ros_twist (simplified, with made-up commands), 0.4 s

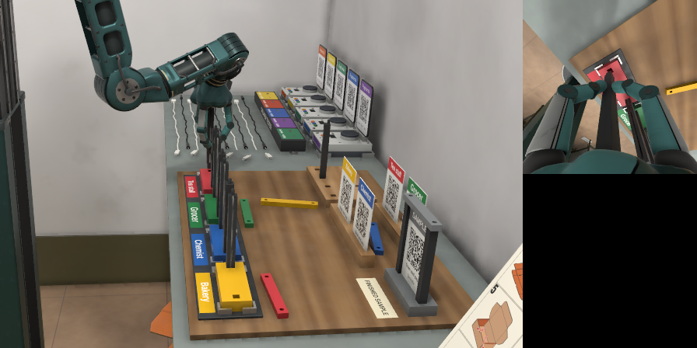R 346 182 117, 0 0 -100, 50 -87 0, 12, tips 0 -15 152, 11 6 151, -14 8 151. Base. Camera 202 -1348 633, 16 92 -36, 99 -16 5

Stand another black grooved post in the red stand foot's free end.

twist: {linear: {x: 0.007, y: 0.004, z: -0.011}, angular: {x: -0.01, y: 0.02, z: -0.02}}
gripper: {position: 0.000}
thumb: {thumb_x: 0.000, thumb_y: 0.000, thumb_z: 0.000}
index: {index_x: 0.000, index_y: 0.000, index_z: 0.000}
middle: {middle_x: 0.000, middle_y: 0.000, middle_z: 0.000}
cmd_vel: {linear: {x: 0.000, y: 0.000}, angular: {z: 0.000}}
